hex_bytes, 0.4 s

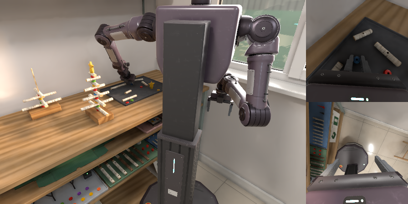R 386 588 989, 0 100 0, 90 0 -43, 110. L -180 588 1454, 19 74 64, 96 0 -29, 22. Base. Camera 611, -1 47 88, 100 1 0

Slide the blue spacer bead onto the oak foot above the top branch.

80080080080080080000085D7FF79F800800800FFF800800800
